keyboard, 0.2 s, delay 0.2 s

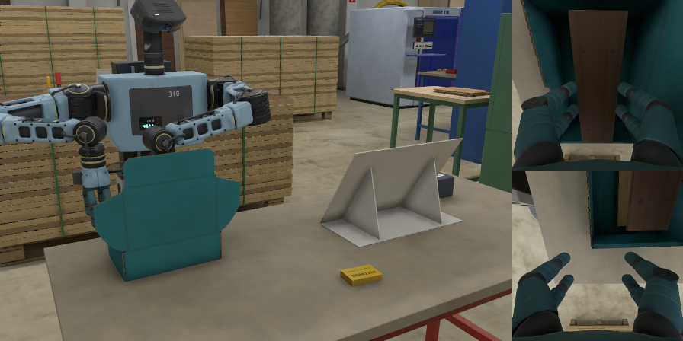R -409 462 1167, 0 100 0, 47 0 -88, 74, tips 19 -45 131, 19 45 131, -19 45 131, -19 -45 131. L -242 484 1174, 0 100 0, 48 0 -88, 53, tips 19 34 131, 19 -35 131, -19 -35 131, -19 34 131. Base. Camera 1388, 0 28 96, 100 0 0

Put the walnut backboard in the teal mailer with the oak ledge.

L> d1 f24 x15
